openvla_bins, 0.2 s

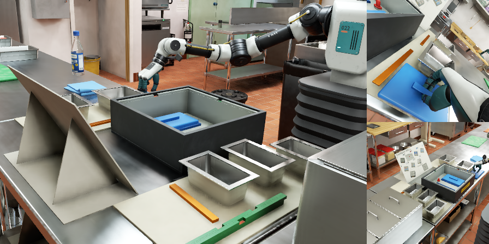R -147 -116 1573, -5 94 35, -76 19 -62, 12, tips 15 34 124, 24 61 125, 6 61 125, -10 43 56, -22 41 51. Base. Camera 1395, 4 -94 -35

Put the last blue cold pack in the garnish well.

128 119 125 128 128 128 1 128 128 128 128 128 128 128 128 128 128 128 128 128 128 128 128 128 128
